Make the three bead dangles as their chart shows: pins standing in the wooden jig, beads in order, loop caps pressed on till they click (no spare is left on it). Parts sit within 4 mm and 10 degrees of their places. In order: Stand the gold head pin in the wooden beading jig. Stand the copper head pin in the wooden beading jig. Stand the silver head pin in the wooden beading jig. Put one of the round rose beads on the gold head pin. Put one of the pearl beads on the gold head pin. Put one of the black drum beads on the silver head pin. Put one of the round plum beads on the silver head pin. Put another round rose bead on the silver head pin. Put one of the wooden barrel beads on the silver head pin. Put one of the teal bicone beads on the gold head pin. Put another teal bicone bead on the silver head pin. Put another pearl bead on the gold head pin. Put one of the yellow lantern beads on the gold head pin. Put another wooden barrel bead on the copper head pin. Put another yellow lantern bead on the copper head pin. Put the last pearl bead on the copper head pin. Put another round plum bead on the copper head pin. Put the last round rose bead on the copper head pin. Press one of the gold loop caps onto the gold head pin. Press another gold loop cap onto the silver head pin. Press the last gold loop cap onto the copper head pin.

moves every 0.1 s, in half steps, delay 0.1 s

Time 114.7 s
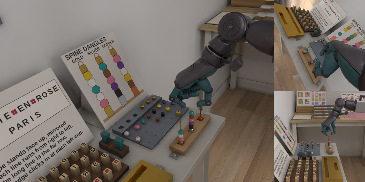C530 R527596392504600496401504511012t517525604i518570606m507534581r492529572l482531564e571550379

R501476502r500501503l500501506
Rm500501503r500501503
R500498503r500501503l500501502
Rl500501502
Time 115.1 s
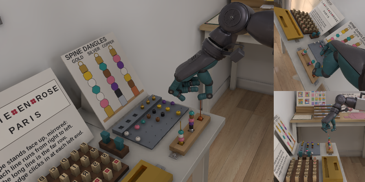C530 R527593392504600496401504511013t517525604i517571606m506536586r492530576l482532569e571547379

Rr500501501
hold
Ri500501502
Rt501496506i498508509
Rt502484514i498520513
Rt498473517i498526511
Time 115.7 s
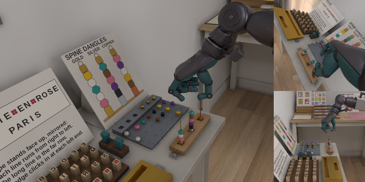C530 R527593392504600496401504511016t517524606i517573609m507536587r492531578l482532570e571547379

Rt498472511i500521505
Rt498480504
Rt499490500i500506498
Ri500504499
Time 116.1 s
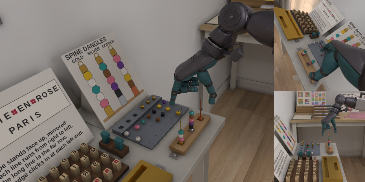C530 R527593392504600496401504511061t516492622i515600620m507536587r492531578l482532570e571547379

hold
R486502501t499504500i500498501
R459504498500496500500t500508500i500494502
R431512494500492500500t500511500i500491503
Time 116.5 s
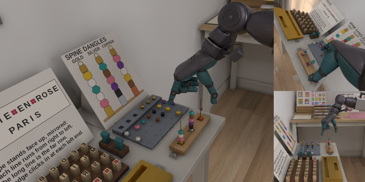C530 R526593392504600496401504511064t515491622i515603619m507536587r492531578l482532570e570547379

R412524493498490501500t500511500i500490503
R405536493498488501500t500511500i500490502
R407544492498486501500t500511500i500489502
R410550492498486501500t500510500i500489501
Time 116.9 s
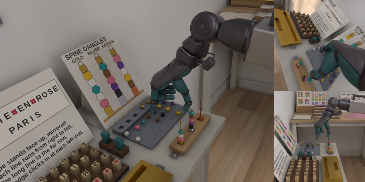C530 R506599390505600495400505503042t515506622i515590622m507536587r492531578l482532570e550552381

R415550493498486501500t500507500i500490501
R434548495500488500500t500505500i500491500
R458544497t500504500i500490500
R482532499t500505500
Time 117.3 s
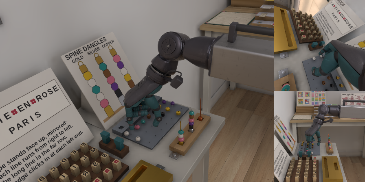C530 R490609388506600495400506494027t515515622i515577623m507536587r492531578l482532570e535561383

R496516501500500503500t500507500i500494500
R501504502t500507500i500494500
Rt500507500i500494500
hold
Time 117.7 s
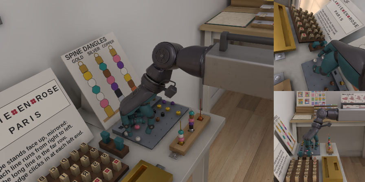C530 R489612388505600495400505493015t515522622i515568623m507536587r492531578l482532570e535563383

Rt500504500
hold
Rt500505498i500495499m500500499r500500499l501500500
Rt500501500i499500500m499500500r499500500
Rt500502500i500499500
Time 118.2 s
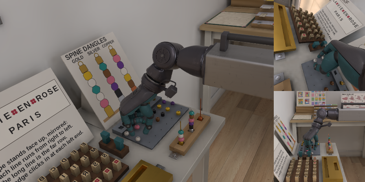C530 R489612388505600495400505493006t515529622i516564622m506536586r491531578l482532570e535563383

Rt500506499i501495499m500499499r500500498l500500499
Rt500501500i500502500m500500501r500500499l500500501
hold
Ri499505501m500501501r500500501
hold
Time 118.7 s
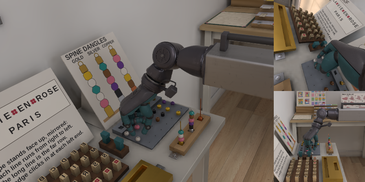C530 R489612388505600495400505493004t515531622i516564622m506536587r491531578l482532570e535563383

hold
R500512500
R499524498
R500524500
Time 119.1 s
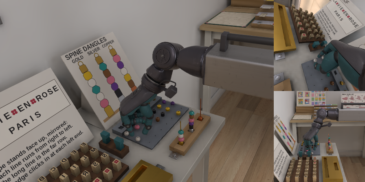C530 R489614388505600495400505493007t515530622i515566623m506537587r491531579l482532571e535565383

R501516502
Rr500500499
hold
hold
